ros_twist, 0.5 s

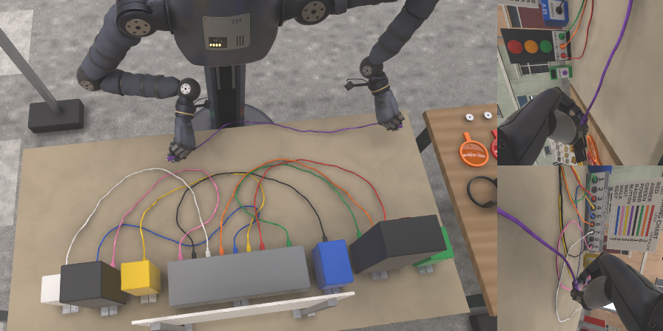R 314 -201 66, 36 -66 -65, 90 43 6, 2, tips 17 33 124, 16 57 125, 6 44 65, -10 41 58, -21 40 53. L 273 551 68, 25 72 -65, -94 33 0, 2, tips 14 -33 124, 17 -57 126, 7 -44 65, -10 -41 58, -22 -41 52. Base. Camera 867 -47 1274, -38 6 -92, 11 99 2

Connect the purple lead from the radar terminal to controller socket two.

right_twist: {linear: {x: 0.117, y: 0.170, z: 0.040}, angular: {x: -0.11, y: 0.03, z: 0.65}}
right_gripper: {position: 0.000}
right_thumb: {thumb_x: -0.002, thumb_y: 0.016, thumb_z: -0.007}
right_index: {index_x: 0.004, index_y: -0.019, index_z: -0.010}
right_middle: {middle_x: 0.000, middle_y: 0.002, middle_z: -0.003}
right_ring: {ring_x: -0.002, ring_y: 0.002, ring_z: -0.002}
right_little: {little_x: 0.000, little_y: 0.001, little_z: -0.003}
left_twist: {linear: {x: 0.151, y: -0.007, z: 0.035}, angular: {x: 0.10, y: 0.19, z: -0.62}}
left_gripper: {position: 0.000}
left_thumb: {thumb_x: 0.001, thumb_y: -0.018, thumb_z: -0.010}
left_index: {index_x: 0.002, index_y: 0.019, index_z: -0.011}
left_middle: {middle_x: 0.000, middle_y: -0.002, middle_z: -0.002}
left_ring: {ring_x: -0.002, ring_y: -0.003, ring_z: -0.005}
left_little: {little_x: 0.000, little_y: 0.000, little_z: 0.000}
cmd_vel: {linear: {x: 0.000, y: 0.000}, angular: {z: 0.000}}
